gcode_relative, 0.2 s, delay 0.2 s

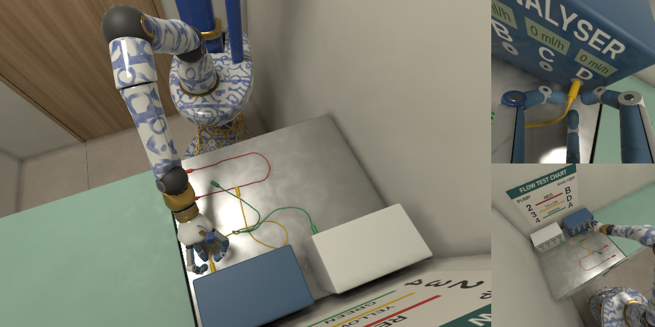R 731 93 43, 70 29 -65, 33 -94 -6, 27, tips 0 -23 132, 18 10 132, -18 10 132. Base. Camera 761 218 731, -43 -4 -90, 0 100 -4

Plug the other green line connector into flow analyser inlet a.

G91 G1 X-2.5 Y-1.3 Z0.8 A0.0 B0.0 C0.0 S30.2
M100 (middle) 0.6 -1.1 -0.4
